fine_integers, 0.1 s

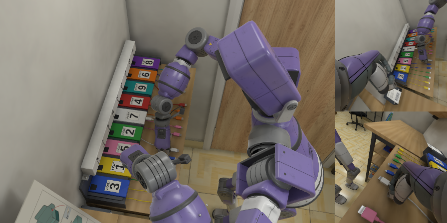R 366 -57 855, -13 -5 -99, -3 100 -5, 0, tips 17 38 106, 19 53 107, 6 44 67, -10 41 60. L 393 234 1260, 0 0 -100, -71 70 0, 4, tips 18 -33 107, 18 -61 108, 6 -43 74, -10 -40 66. Base. Camera 256 595 2078, 10 -57 -82, -98 -17 0
36605,-5725,85517,474,-30050,757,0,1747,3841,10603,1899,5321,10721,638,4428,6738,-1015,4119,6029,39319,23391,126003,-12107,28989,-17,433,1785,-3296,10663,1824,-6124,10756,631,-4333,7428,-972,-4009,6613,0,0,0

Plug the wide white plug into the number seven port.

36523,-5845,85725,488,-30048,780,0,1754,4159,10473,1905,5005,10591,638,4425,6838,-1015,4119,6129,39331,23377,126003,-12106,28989,-13,450,1776,-3273,10705,1818,-6138,10763,629,-4334,7438,-971,-4008,6623,13,-2,1
